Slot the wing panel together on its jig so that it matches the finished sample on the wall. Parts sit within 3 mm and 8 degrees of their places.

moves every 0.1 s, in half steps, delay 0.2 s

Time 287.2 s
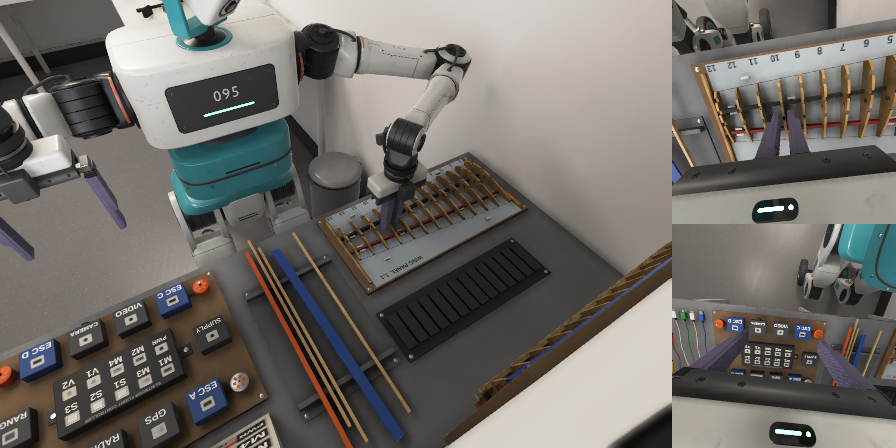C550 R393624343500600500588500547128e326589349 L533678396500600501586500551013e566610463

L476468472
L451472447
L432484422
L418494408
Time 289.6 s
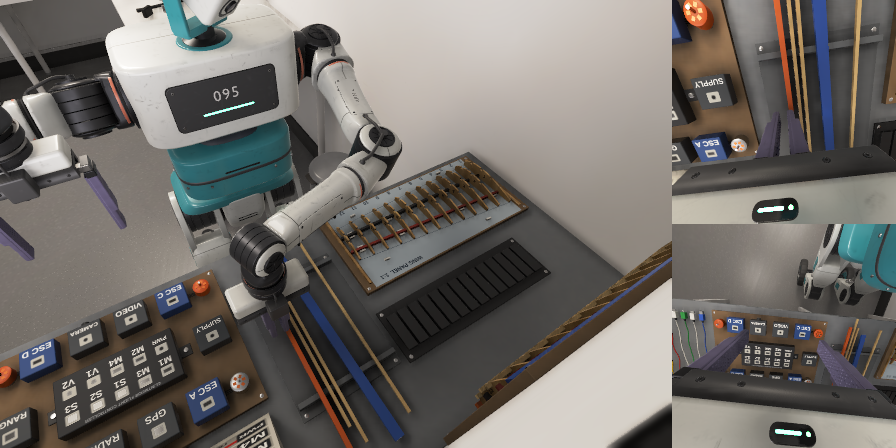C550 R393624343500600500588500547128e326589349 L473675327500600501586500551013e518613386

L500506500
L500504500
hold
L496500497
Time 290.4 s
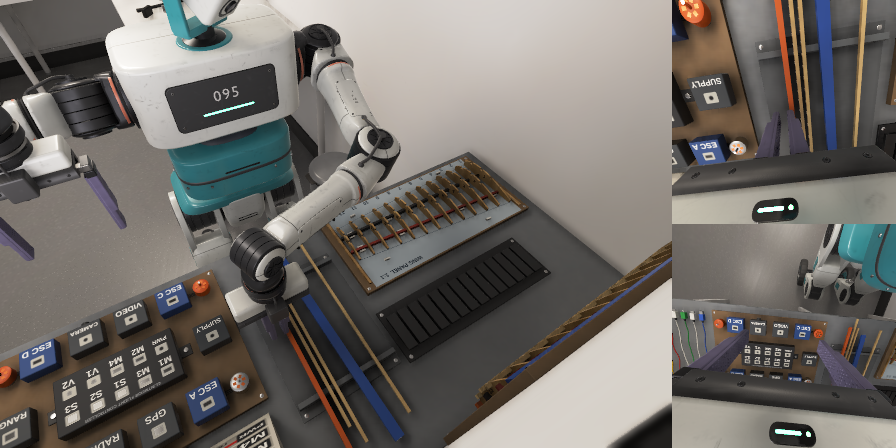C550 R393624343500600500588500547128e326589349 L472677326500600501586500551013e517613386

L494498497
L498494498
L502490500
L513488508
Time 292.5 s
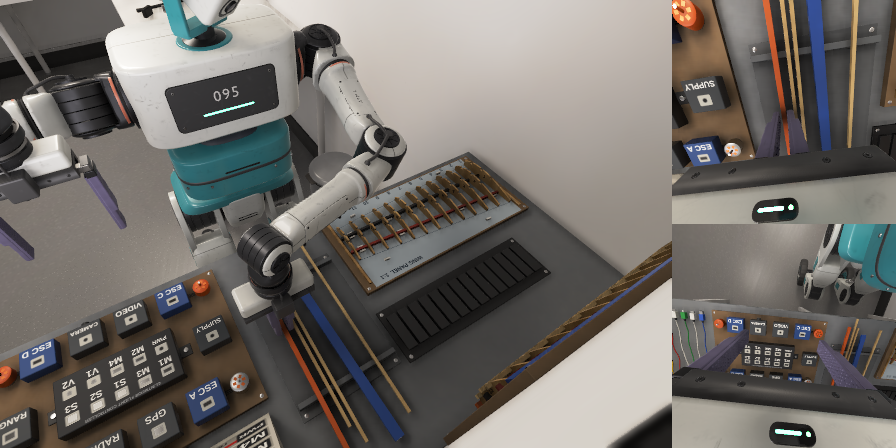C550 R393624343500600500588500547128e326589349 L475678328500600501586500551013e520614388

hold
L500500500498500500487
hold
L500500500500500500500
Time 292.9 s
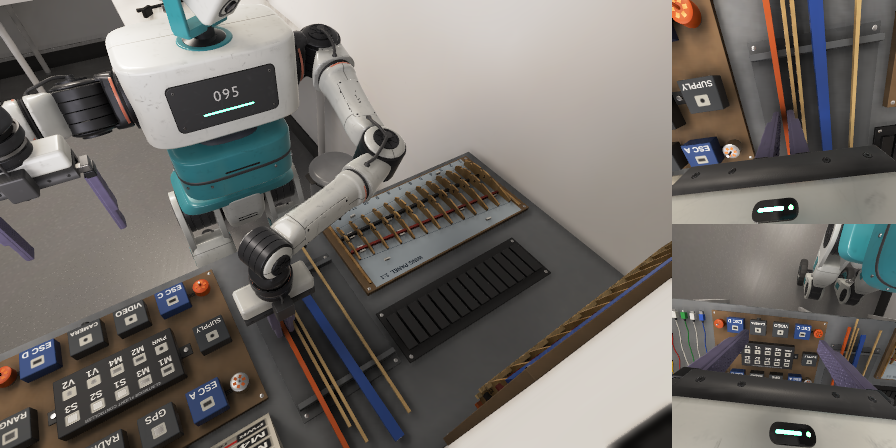C550 R393624343500600500588500547128e326589349 L475678328500600500586500551013e520614388

hold
hold
hold
L500480502
L503462505500498500500
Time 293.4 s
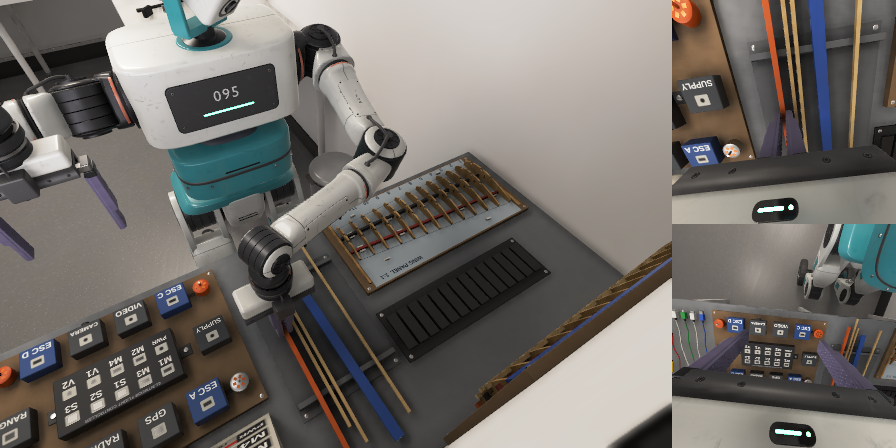C550 R393624343500600500588500547128e326589349 L475678328500600500586500551008e520614388

L516452518500490500500
L529456540502480500500
L547472567502468500500
L566492590502456500500
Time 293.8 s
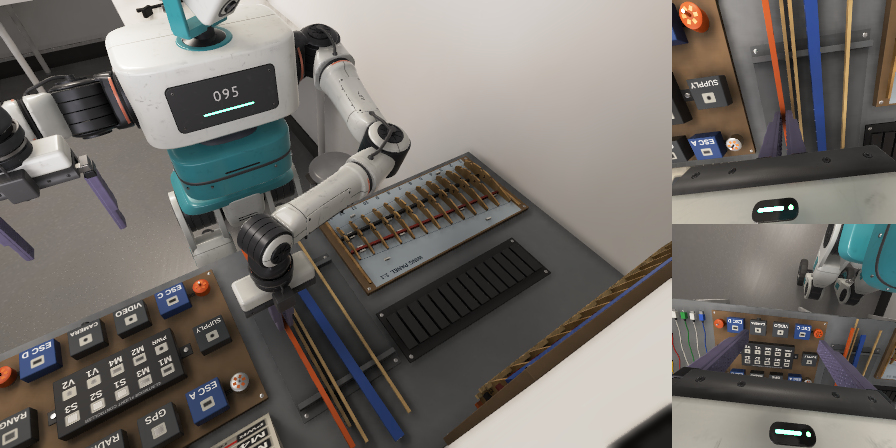C550 R393624343500600500588500547128e326589349 L477670331500600499583500556008e526611390

L575500603502450500500e598510578
L578502610502446500500e595498588
L578502612502446500500
L578502612504446501500
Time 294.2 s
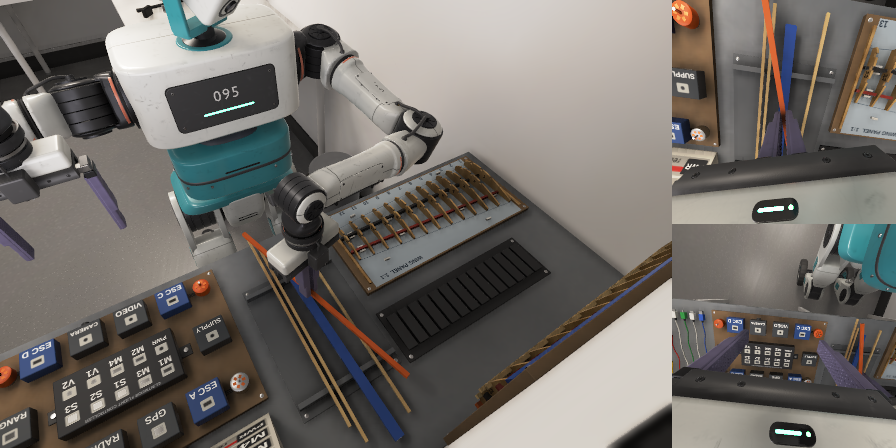C550 R393624343500600500588500547128e326589349 L491668351500600499560501580008e547612406

L578500610504446501500
L578502610504446501500
L578502610502446500500
L578502610502446500500
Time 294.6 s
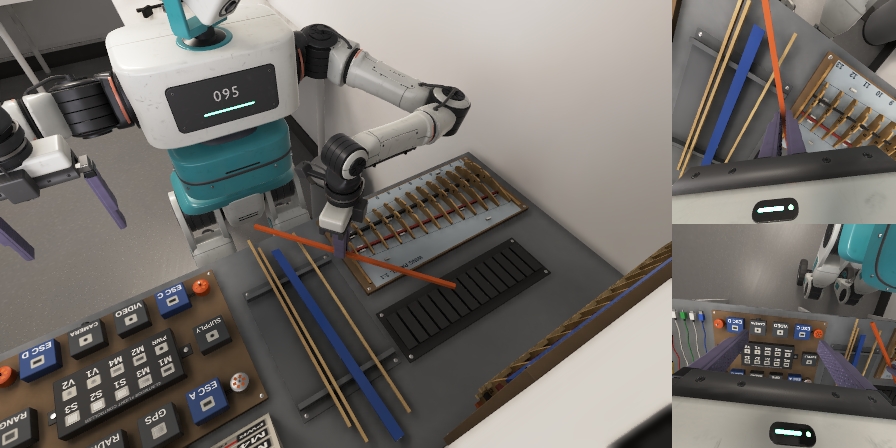C550 R393624343500600500588500547128e326589349 L508668374500600499524501597008e562612431

L578500610502446500500
L578500610504448501500
L578502610502448500500
L576500605502448500500
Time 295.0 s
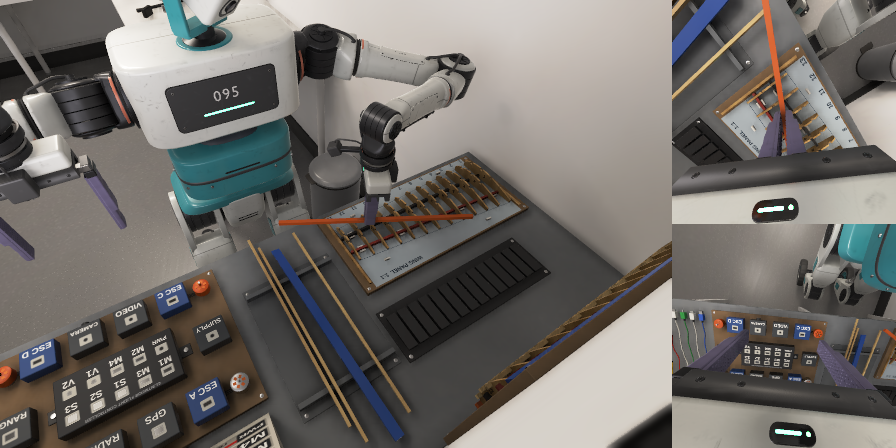C550 R393624343500600500588500547128e326589349 L524668398500600499484501599008e567607465

L566500594502454498500
L552504576502462498500
L534520547502476500500
L517532523500490500500
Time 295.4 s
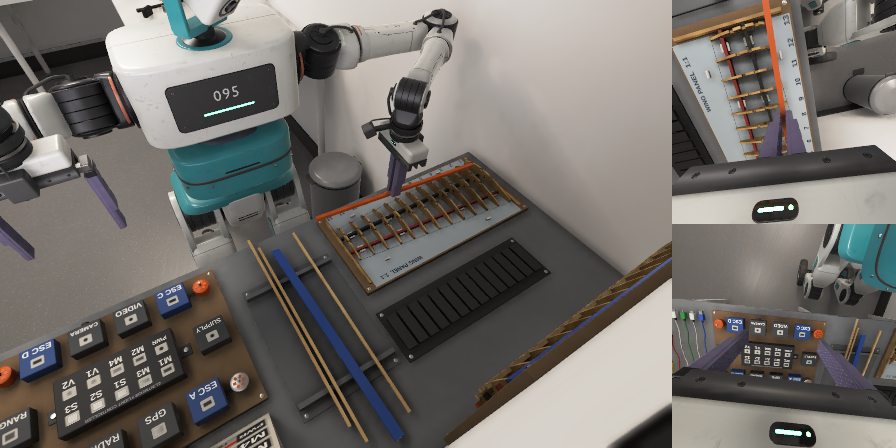C550 R393624343500600500588500547128e326589349 L539668420500600499450501586008e558597495

L507534507
L502528500
L500516500
hold
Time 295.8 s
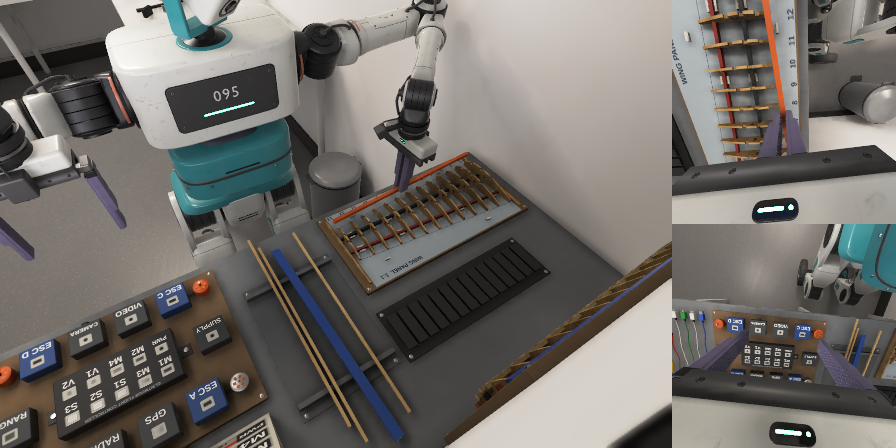C550 R393624343500600500588500547128e326589349 L543675424500600500443500582008e556595497

hold
hold
L500502498
L500504498500502500500
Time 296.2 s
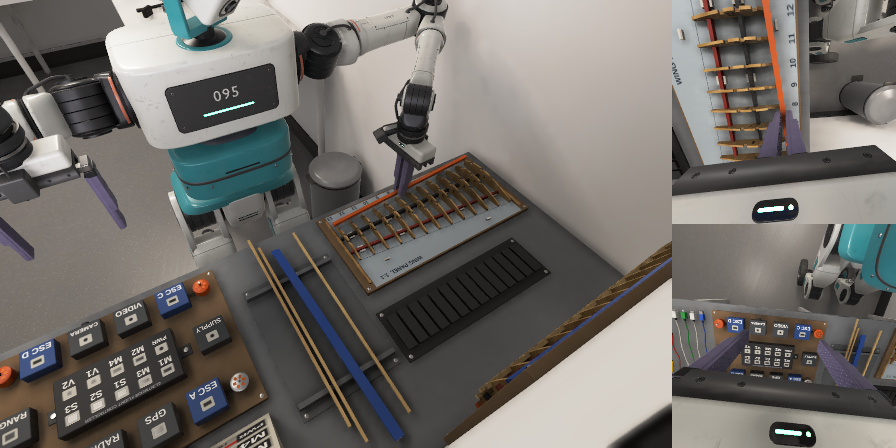C550 R393624343500600500588500547128e326589349 L543676425500600500443500582008e556595498

L500506500
L500508500
L500512500
L500514500
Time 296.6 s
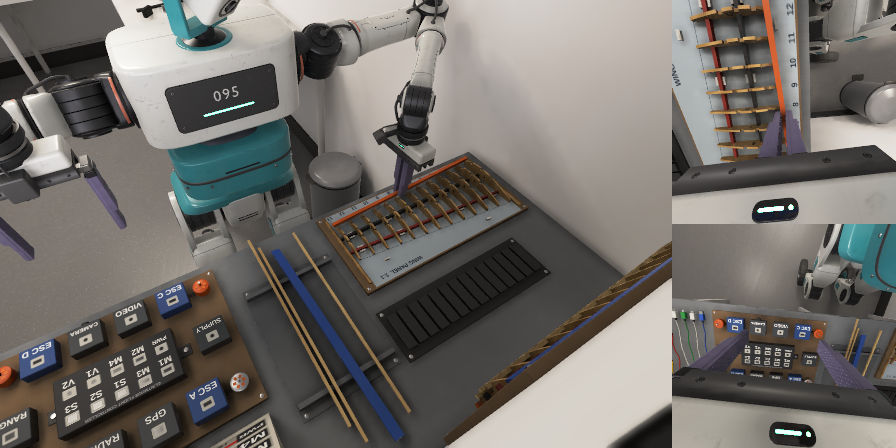C550 R393624343500600500588500547128e326589349 L543677424500600500444500583008e556596497

L502516502
L502516500
hold
L498504500
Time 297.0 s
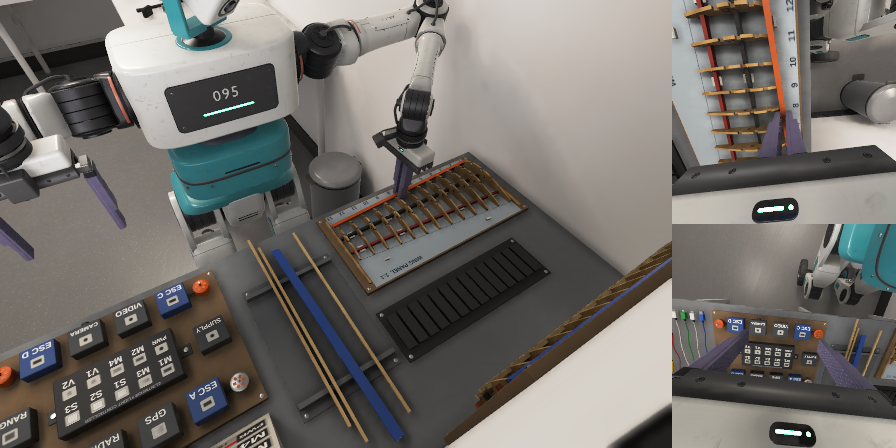C550 R393624343500600500588500547128e326589349 L543680424501600500444500583008e557596496

hold
hold
L500500500500500500500
hold
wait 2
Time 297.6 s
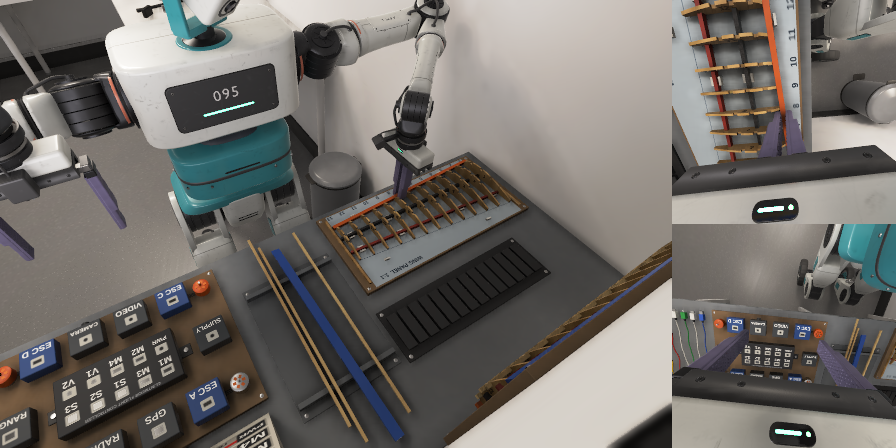C550 R393624343500600500588500547128e326589349 L543680424501600500444501583008e557596496

L500500500500500500510
L500500500500500500507
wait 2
L500494500
L500478500500500502500
L497462495500498502500
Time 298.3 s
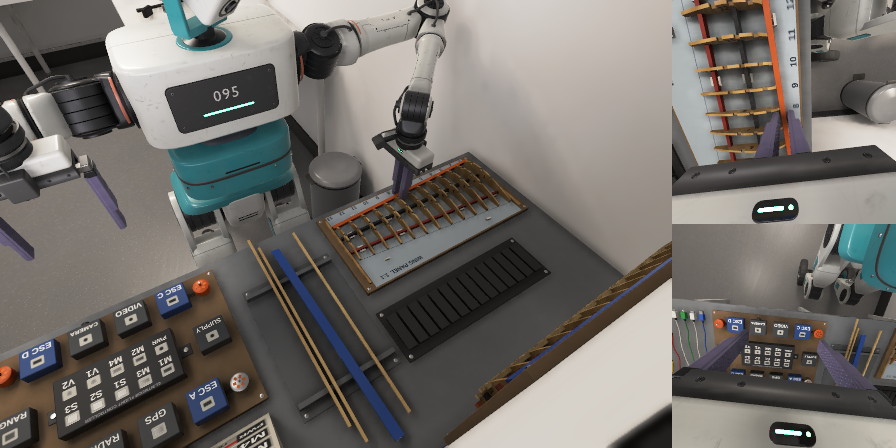C550 R393624343500600500588500547128e326589349 L543680425501600500444500583015e557596497

L492458485500494500500
L481466463500484500512
L465482433502468500500
L450496408502454500500
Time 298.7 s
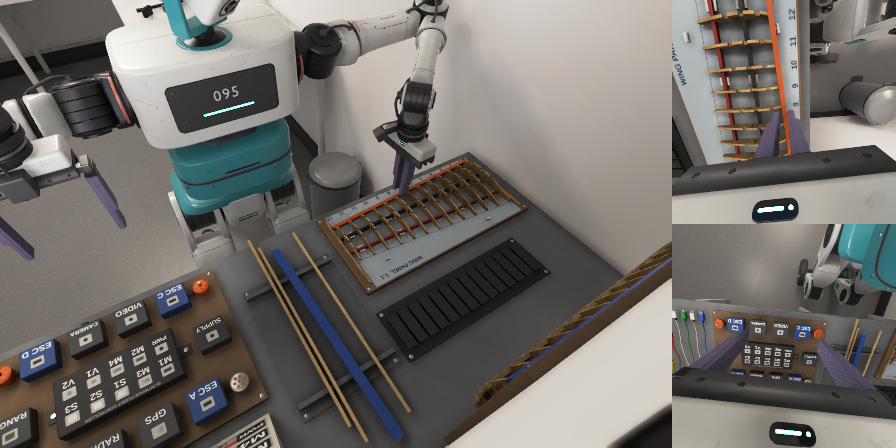C550 R393624343500600500588500547128e326589349 L542672422500600500441501581015e558597494

L442502391500446500500
L437500384498444500500e520550341
L435500384498442500500e501542343
L437500384500442500500e484536348
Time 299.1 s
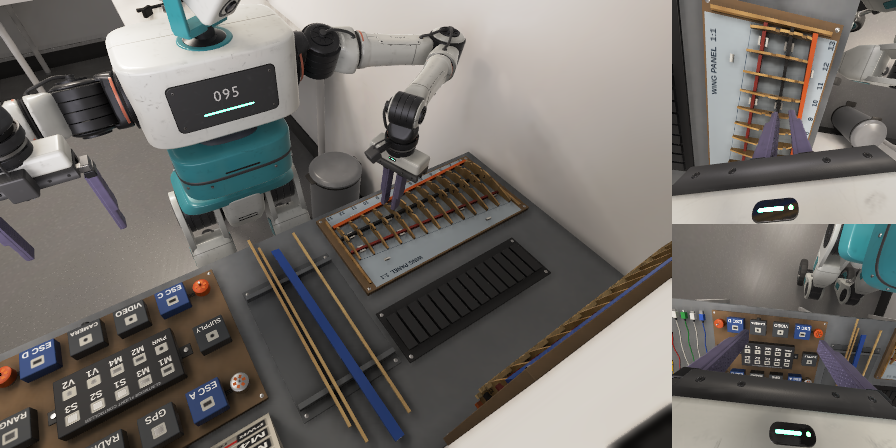C550 R393624343500600500588500547128e326589349 L531671401500600500417500556027e566610463

L437500382500442500500e473526359
L435500382498442500500e458518365
L435500382496442499500e448516378
L437500384498444500500
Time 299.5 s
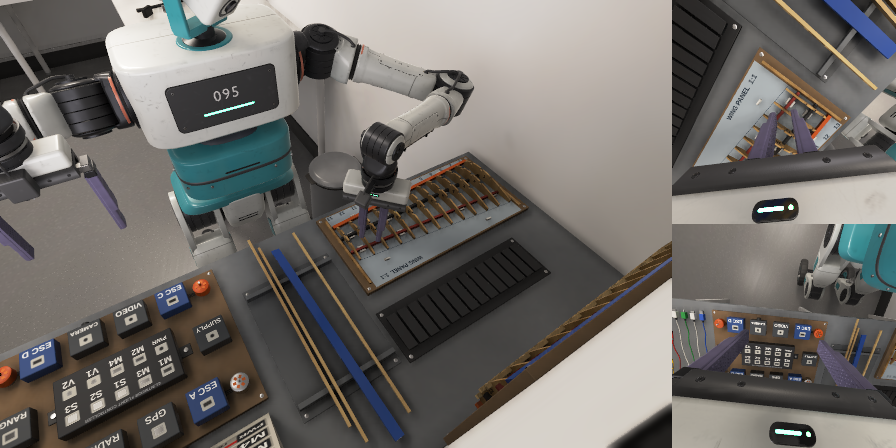C550 R393624343500600500588500547128e326589349 L517671376500600501401500515027e561616430

L437502382498444500500
L437502384496444499500
L442502391496446499500
L452508409496456499500
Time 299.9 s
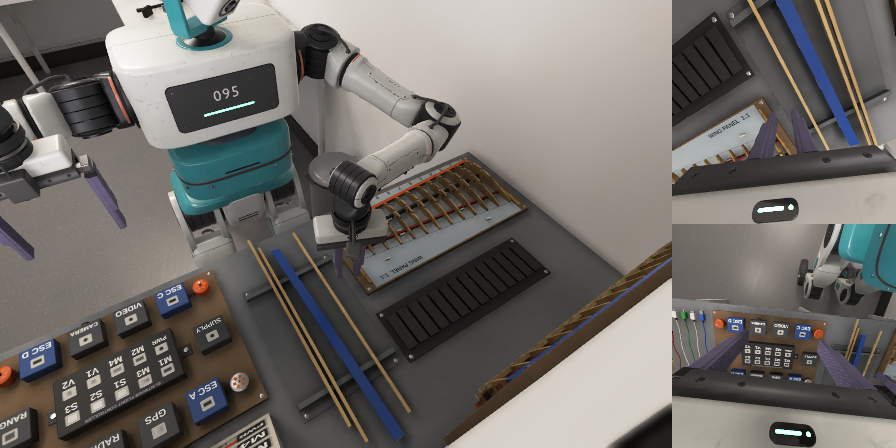C550 R393624343500600500588500547128e326589349 L503671350500600502404501473027e545617406

L468516437496470501500
L483518463496482501500
L496512485
hold
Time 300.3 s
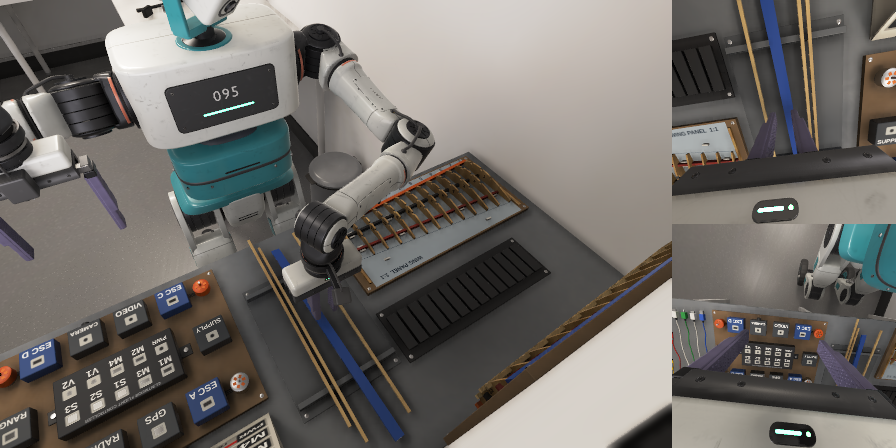C550 R393624343500600500588500547128e326589349 L494673334500600501416500446027e533617396

hold
hold
L502508498
L502516498
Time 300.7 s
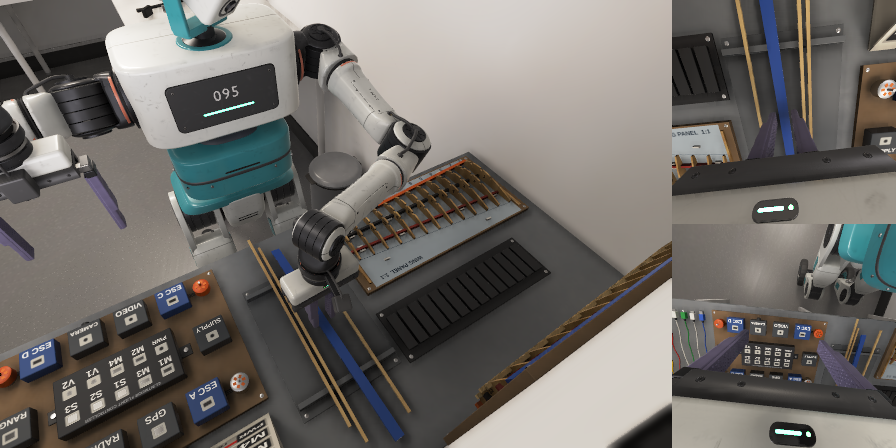C550 R393624343500600500588500547128e326589349 L494674333500600500416500445027e534617396

L502520498
L500520500
L498516500
L500510500
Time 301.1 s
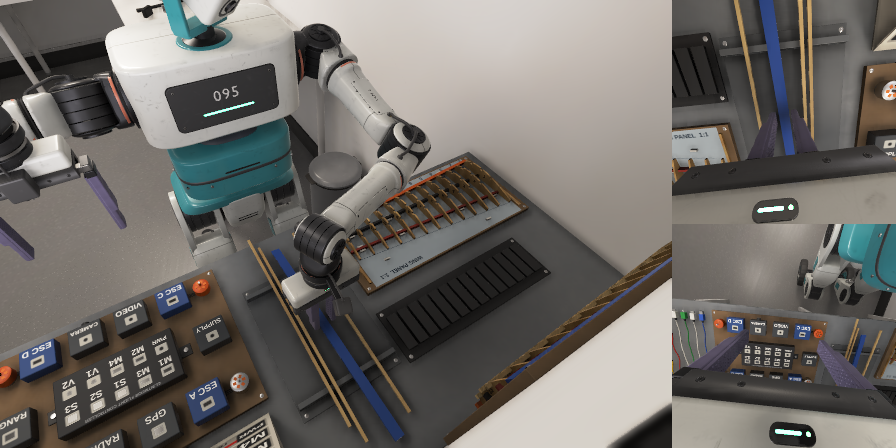C550 R393624343500600500588500547128e326589349 L494677332500600500416500445027e533619396

hold
hold
L500500500500500500473
hold
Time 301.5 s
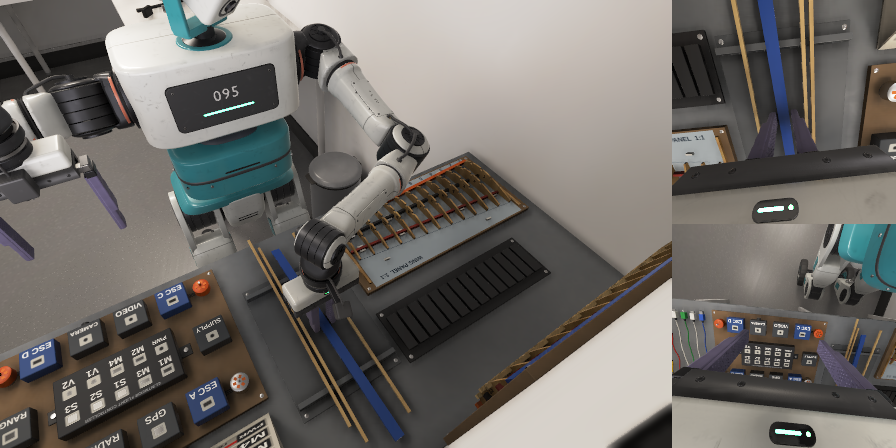C550 R393624343500600500588500547128e326589349 L494679332500600500416500445027e533619396

hold
hold
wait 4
L500482500
L504462503500502500500
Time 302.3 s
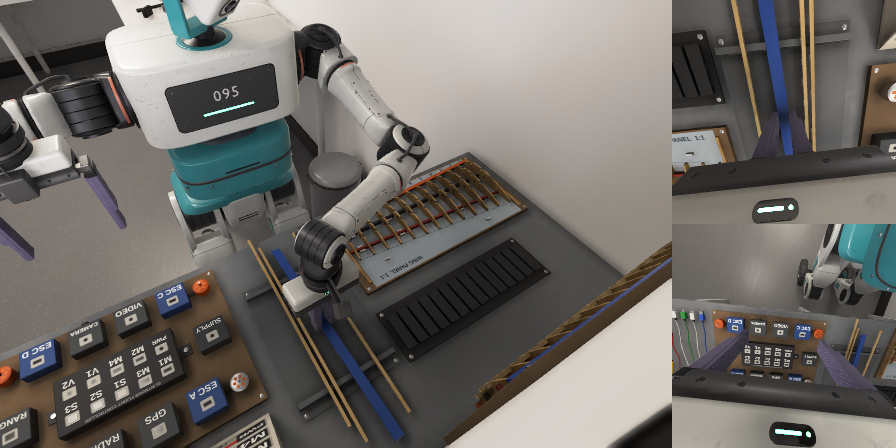C550 R393624343500600500588500547128e326589349 L494679332500600500416500445019e533619396

L516452514500510500500
L534456529500522500500
L562472549502538500500
L584490566502552500500
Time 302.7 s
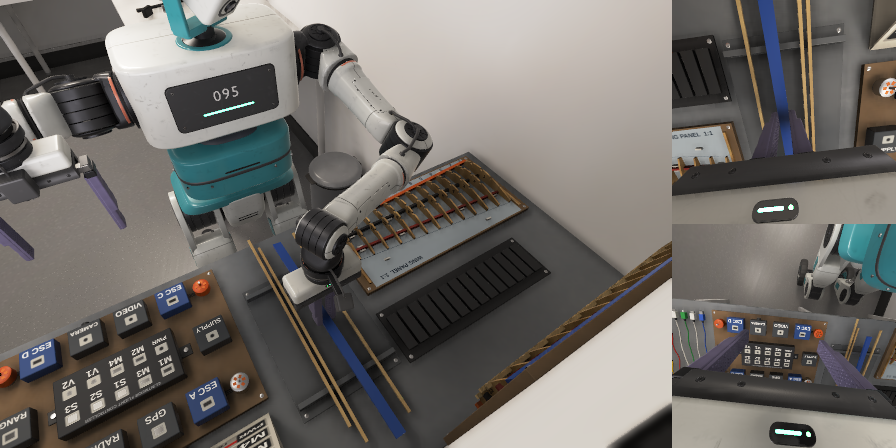C550 R393624343500600500588500547128e326589349 L497671334500600499413500450019e538615399

L594498578502560500500
L598500582502562500500
L600502582502562500500
L602502581500562500500
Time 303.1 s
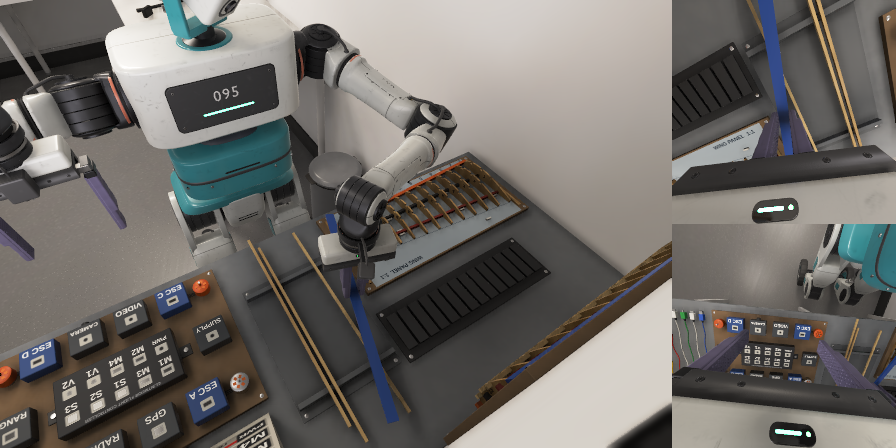C550 R393624343500600500588500547128e326589349 L512669347500600499402500482019e550615411

L600500580500564500500
L600500582502564498500
L600502582502564498500
L600500580502564500500
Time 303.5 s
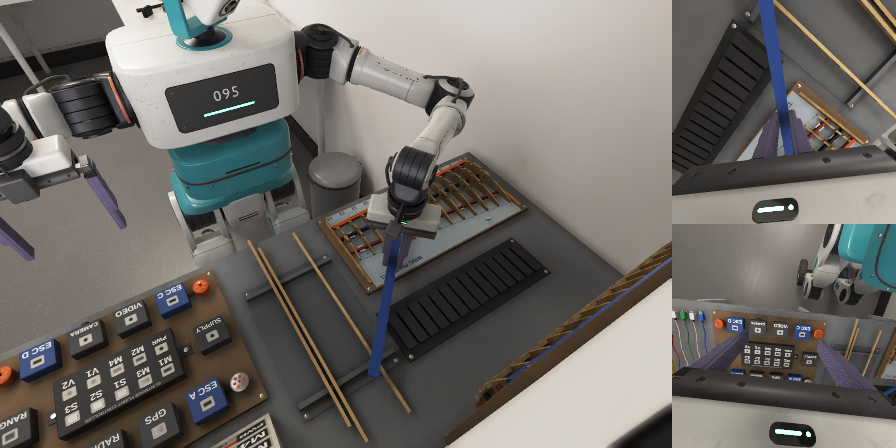C550 R393624343500600500588500547128e326589349 L537669367499600499406500535019e564612440

L600500580500564500500
L596500580500562500500
L586500568500554498500
L567504554502544498500
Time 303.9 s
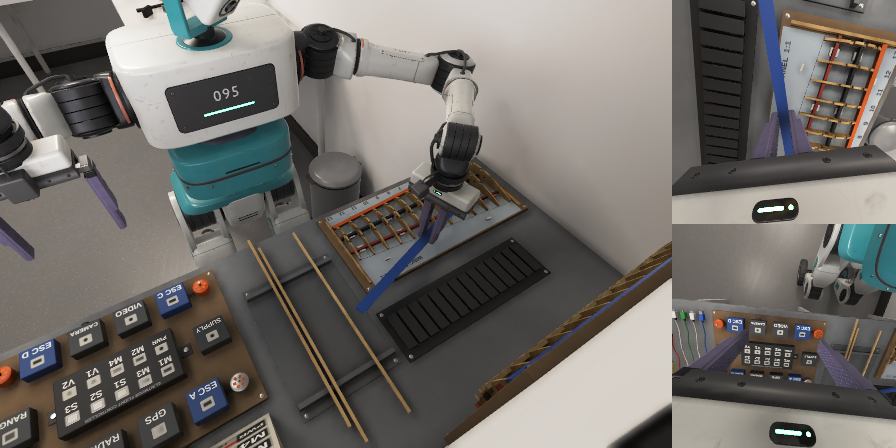C550 R393624343500600500588500547128e326589349 L558669385499600499433500574019e567608462

L540520534502528498500
L518534515500512500500
L507534505500504500500
L502528502
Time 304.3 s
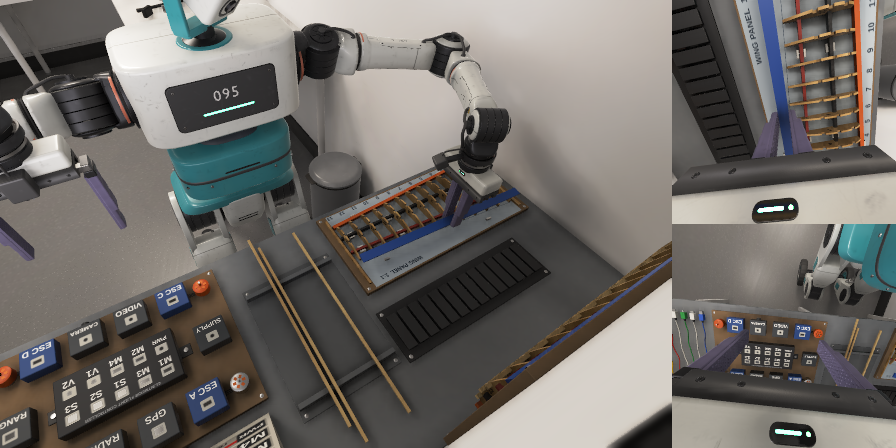C550 R393624343500600500588500547128e326589349 L570672395499600500455500589019e566607470

hold
L500504498
hold
hold
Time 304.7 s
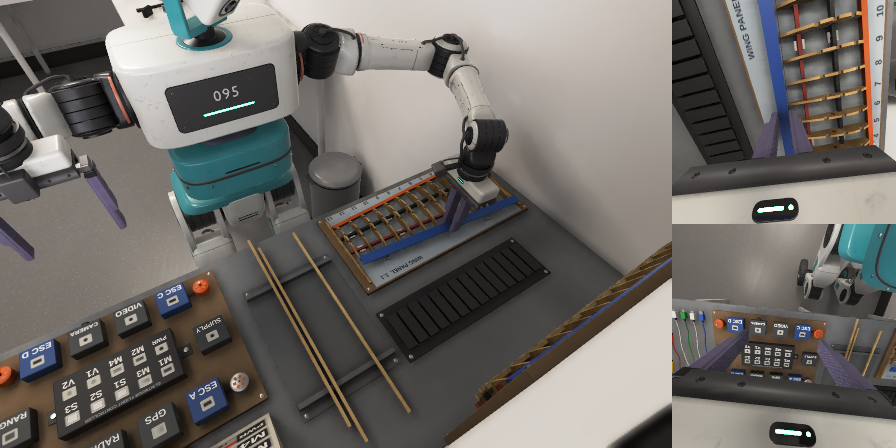C550 R393624343500600500588500547128e326589349 L571676395499600500456500590019e566608470

L498502500500502500500
L496504501500504500500
L496506501
L500508500
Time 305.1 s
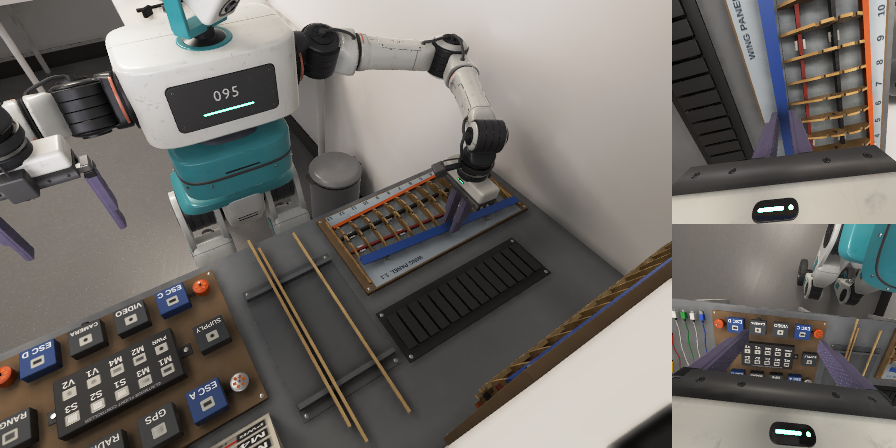C550 R393624343500600500588500547128e326589349 L571677395499600500457500590019e566608470

L500512500
L500514500
L500514500
L500512500
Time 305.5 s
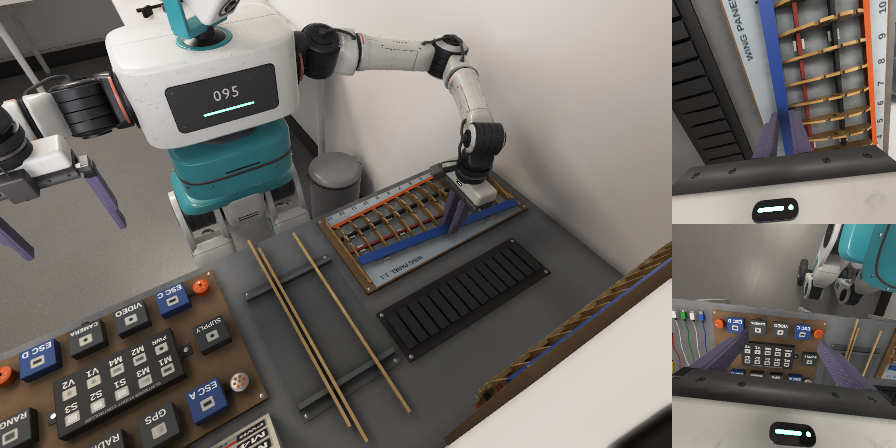C550 R393624343500600500588500547128e326589349 L570679395499600500458500591019e566608470

hold
hold
L500504500500500500510
L500504500500500500508
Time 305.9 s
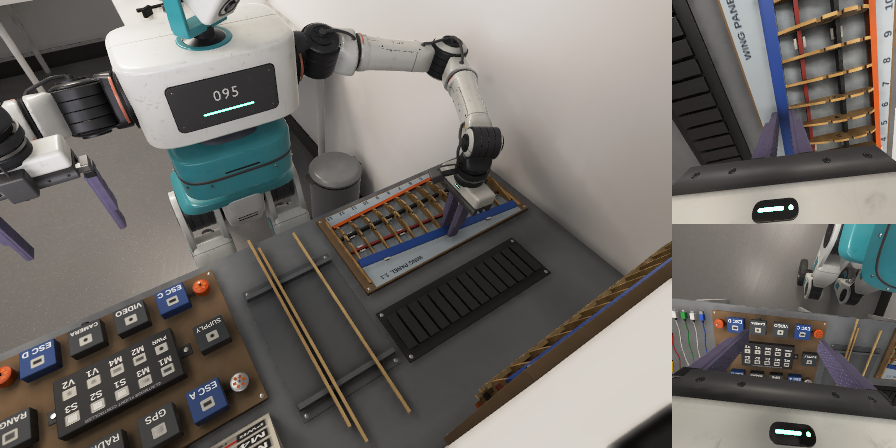C550 R393624343500600500588500547128e326589349 L570680395500600500458500591019e566609470

hold
hold
L500500500
L500486500
L498466500
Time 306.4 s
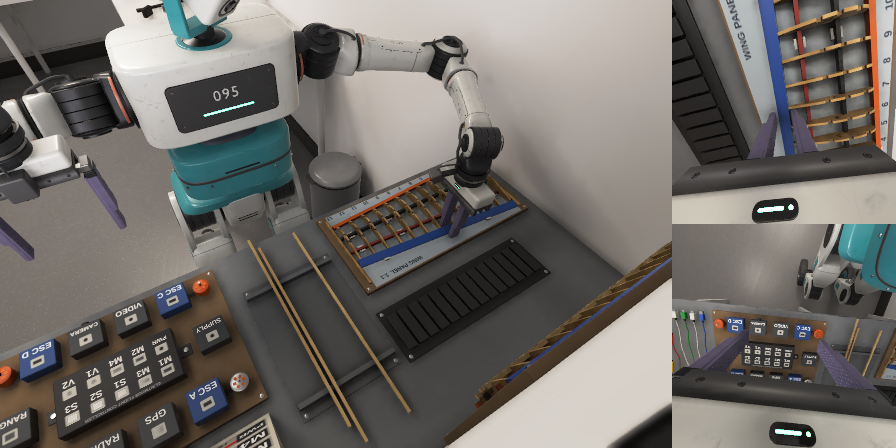C550 R393624343500600500588500547128e326589349 L570680395500600500458500591027e566609470

L491454495500494500500
L480454485500486500486
L456472466500468500500
L430490448500452500500
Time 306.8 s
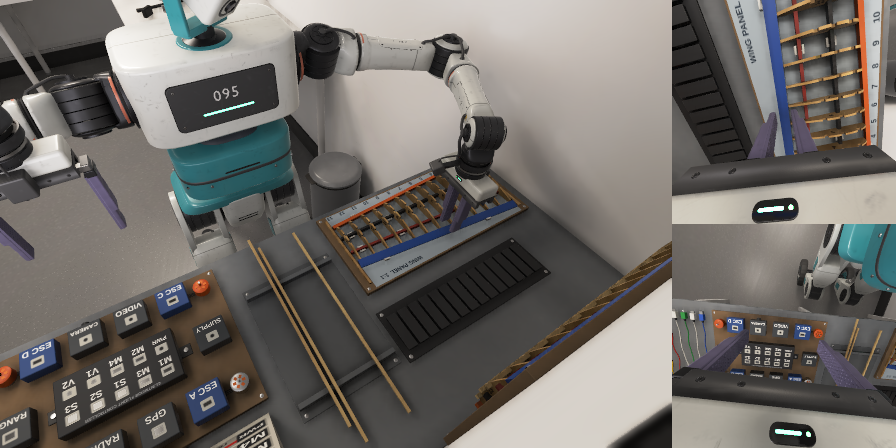C550 R393624343500600500588500547128e326589349 L568672394500600500453500588027e566607469

L410500433500438500500e502514424
L401500426500430500500
L395500425500428500500
L395500425500428502500
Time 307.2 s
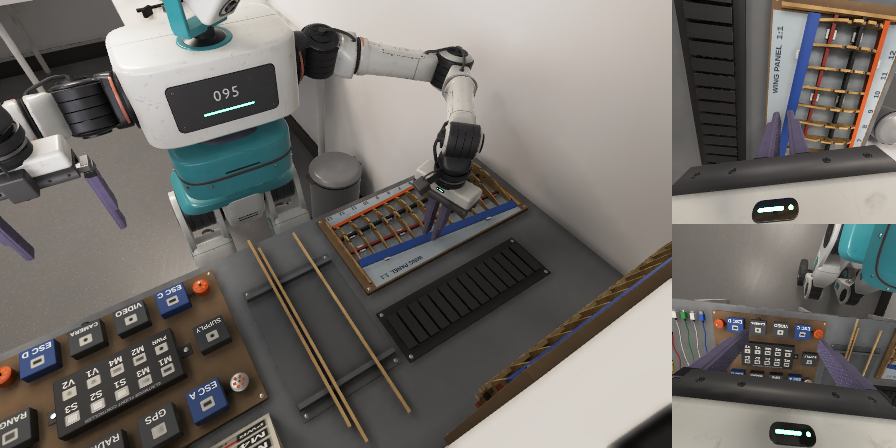C550 R393624343500600500588500547128e326589349 L550671380500600500420500560013e566610453

L397500423500426502500
L395500423498426500500
L395500423498426500500
L397500425498428500500
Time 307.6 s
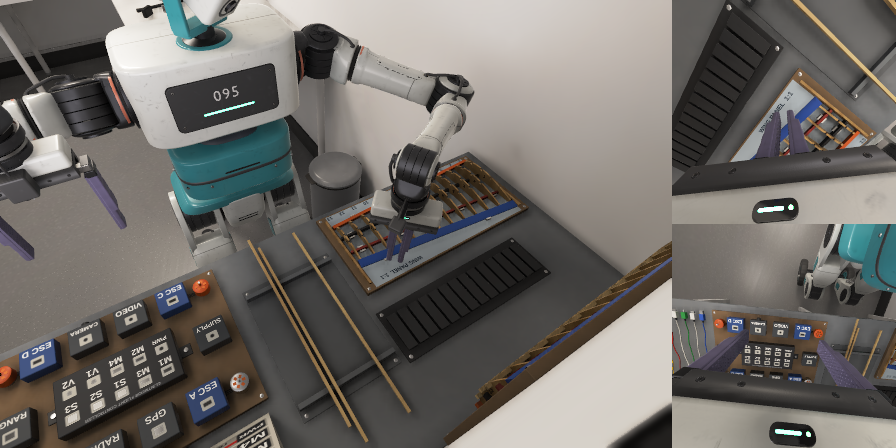C550 R393624343500600500588500547128e326589349 L528671363500600500400500510013e561615430

L403502430500432500500
L412504435500438502500
L438512453498454502500
L463518473498472500500
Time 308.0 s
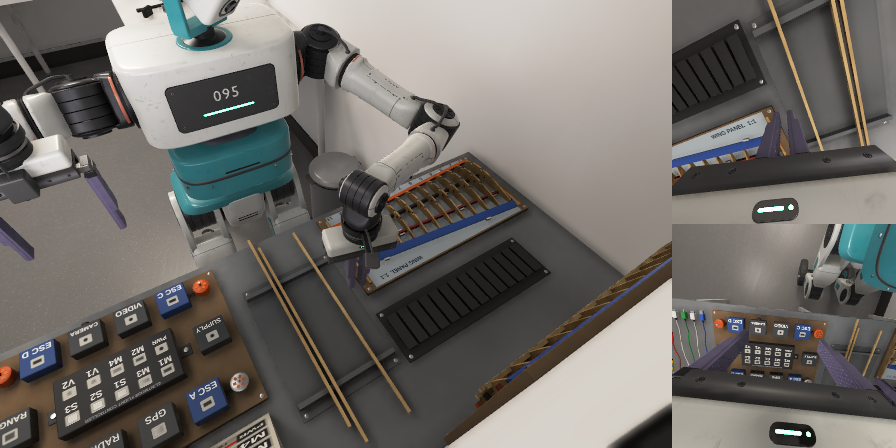C550 R393624343500600500588500547128e326589349 L506671348500600501408500460013e547618409

L484514488498488500500
hold
hold
hold
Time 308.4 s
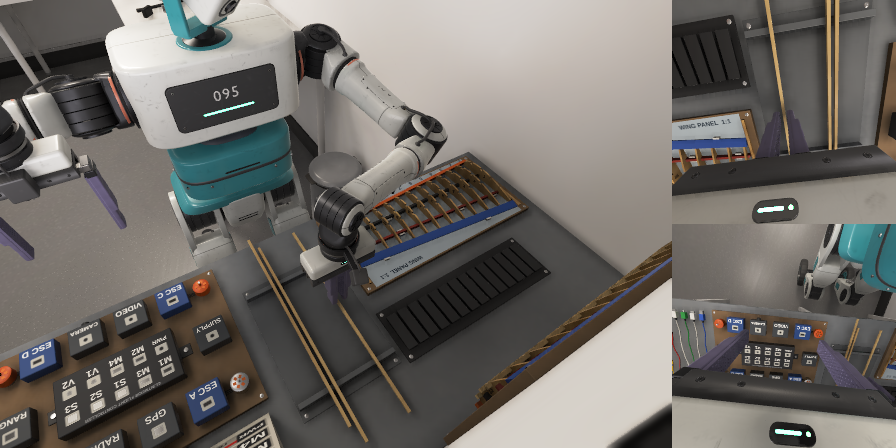C550 R393624343500600500588500547128e326589349 L501674344500600500414500449013e543619405

L500508500
L500514498
L502520498
L502520500
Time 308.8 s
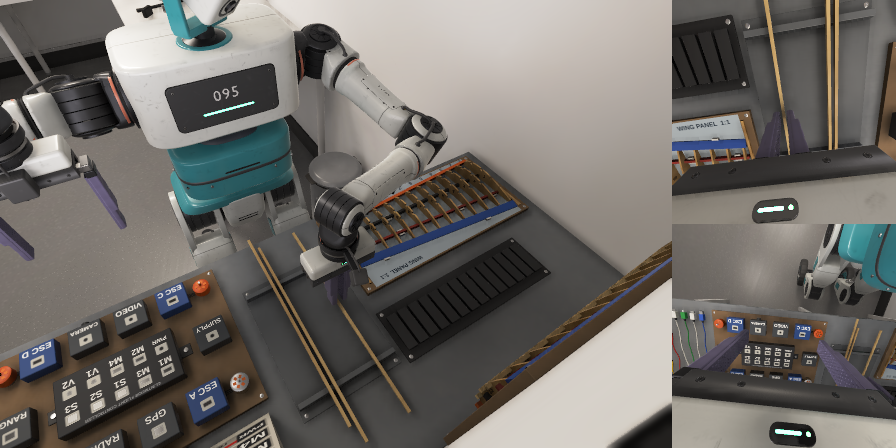C550 R393624343500600500588500547128e326589349 L501675344500600500414500449013e544619405

L500516500
L500508500
L500504500
hold
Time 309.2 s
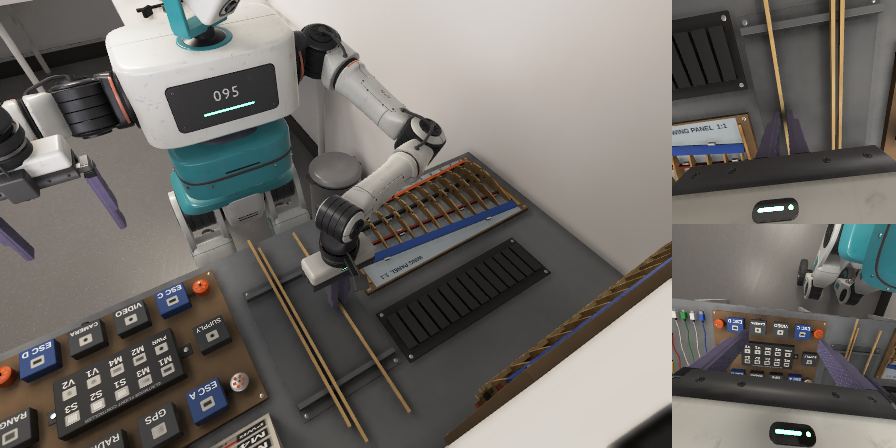C550 R393624343500600500588500547128e326589349 L502678344500600500414500449013e543621406

hold
L500500500500500500487
hold
hold
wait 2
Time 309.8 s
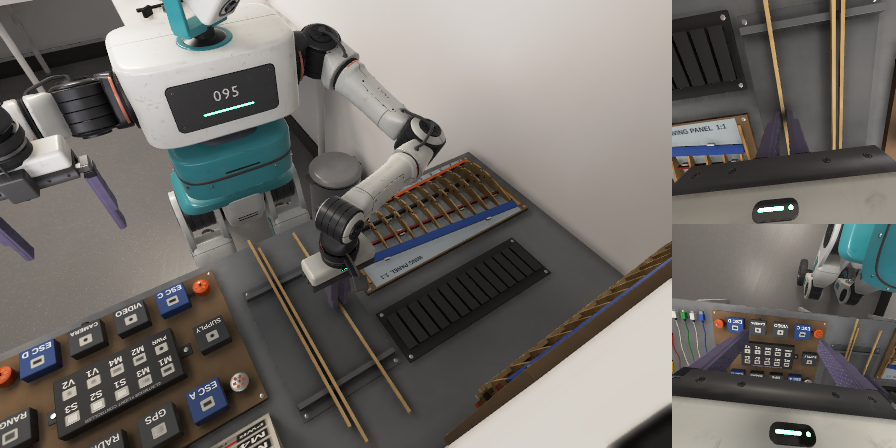C550 R393624343500600500588500547128e326589349 L502679344500600500414500449007e543621406

hold
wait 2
L500482500
L501464504500498500500
L514454518500488500500e521472511
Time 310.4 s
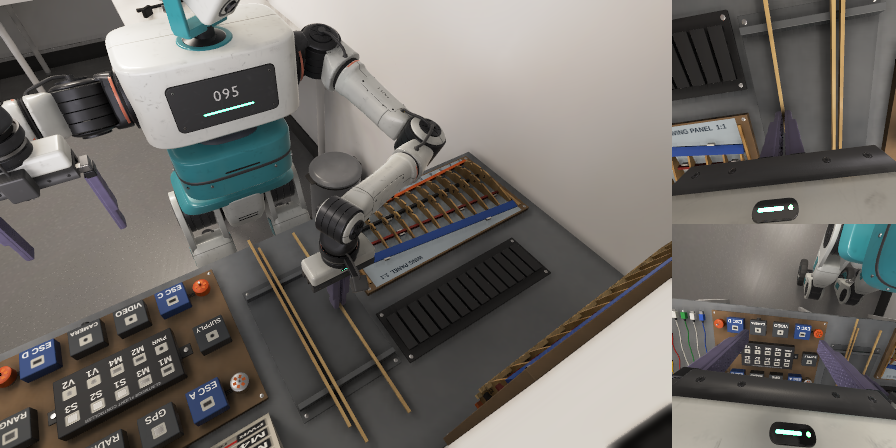C550 R393624343500600500588500547128e326589349 L502677344500600500414500449005e543621406

L529456538500474500500e538462529
L546470563500458500500e553474556
L557488583500446500500
L562500591502440500500
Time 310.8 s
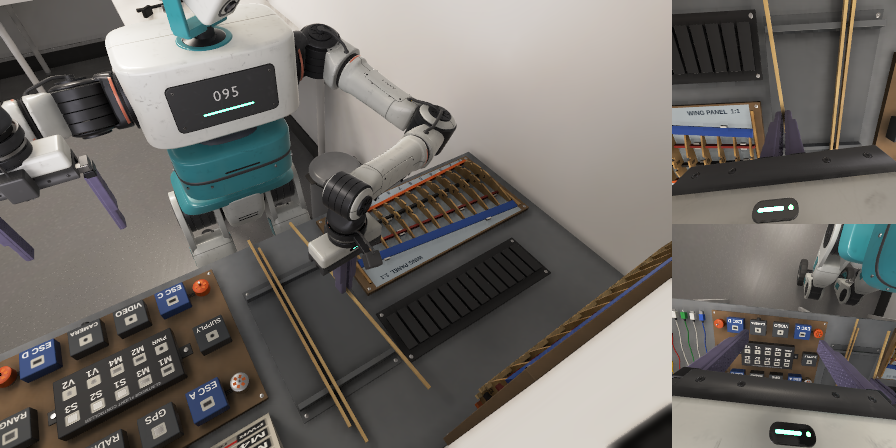C550 R393624343500600500588500547128e326589349 L507669352501600498425499434005e551615412

L564502592502440500500
L564502592502440500500
L564500592502440498500
L564500592502440498500
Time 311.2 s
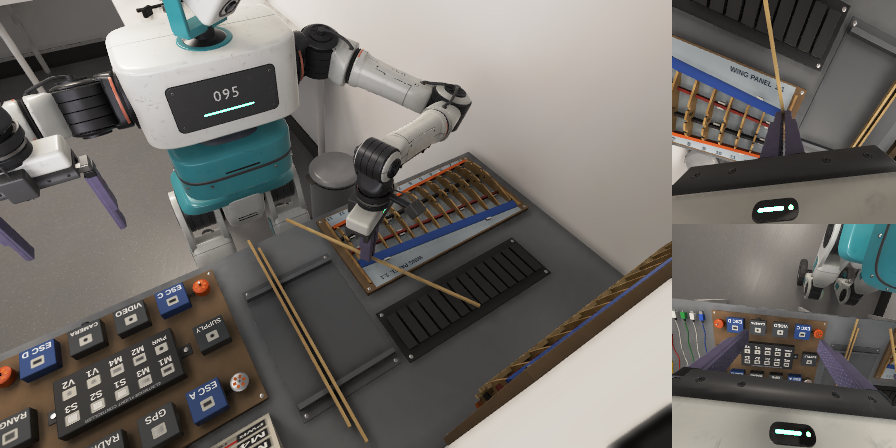C550 R393624343500600500588500547128e326589349 L521668372501600498462499408005e562615434

L564500592502438498500
L566502594502438500500
L564502592502440500500
L564500592502442498500
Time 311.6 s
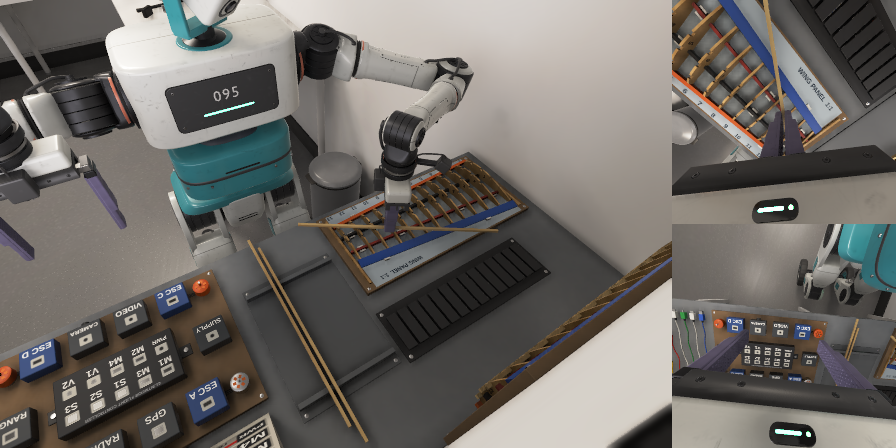C550 R393624343500600500588500547128e326589349 L535669392502600499507499400005e566612459

L561500587502444498500
L549506569502454498500
L534514547502468498500
L517520525500484500500
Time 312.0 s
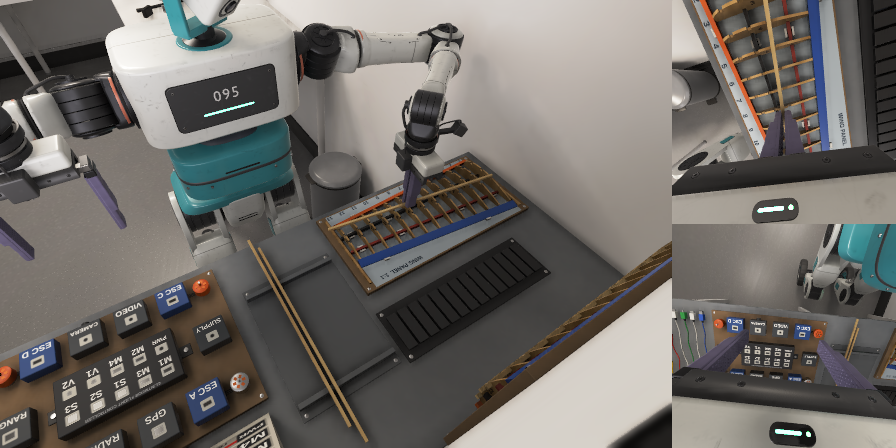C550 R393624343500600500588500547128e326589349 L548669410503600501546500411005e563603482

L505522509
L502514500
hold
hold
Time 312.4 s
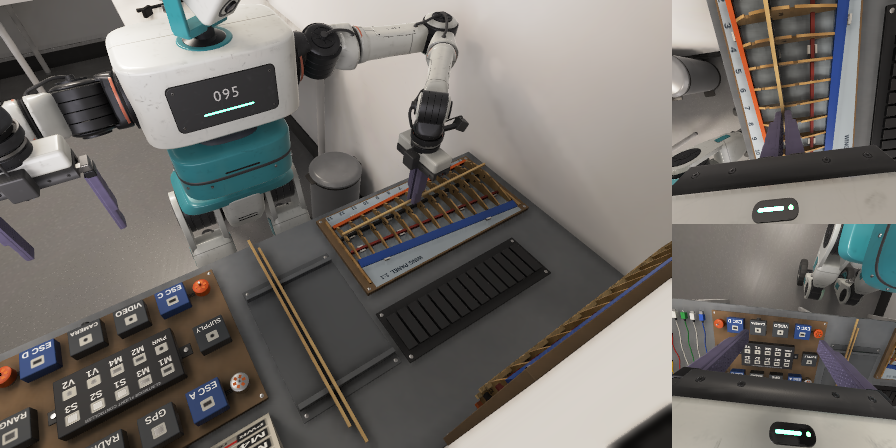C550 R393624343500600500588500547128e326589349 L550673413503600501552500415005e562602486

hold
L500500502
L500502502500504500500
L500504502
L500506502
L500508500
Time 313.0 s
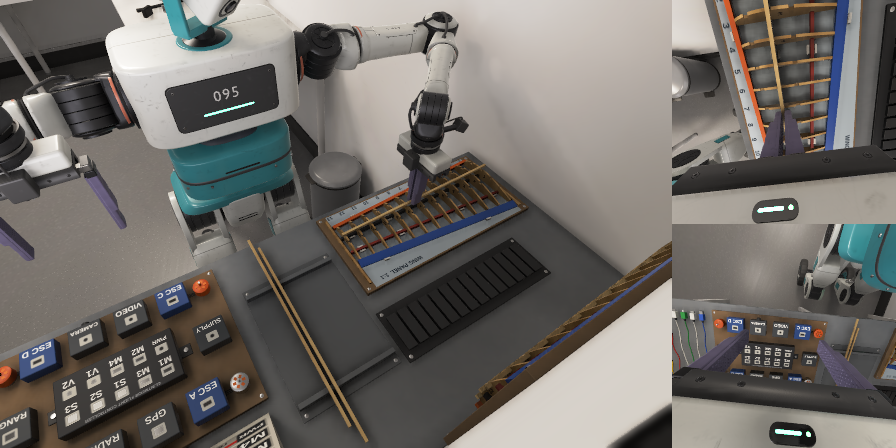C550 R393624343500600500588500547128e326589349 L550673413503600501551500414005e562602486

L500508500
L500508500
L502510500
hold
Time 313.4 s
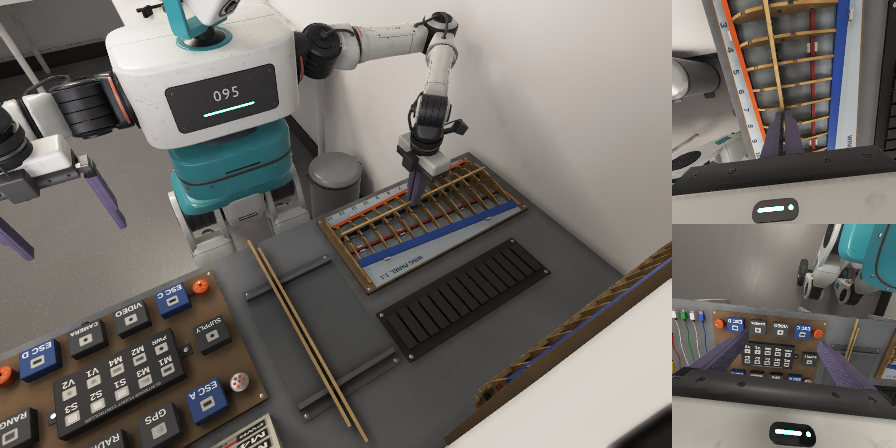C550 R393624343500600500588500547128e326589349 L550675413502600501551500414005e562602487

hold
hold
L500500500
L500492500
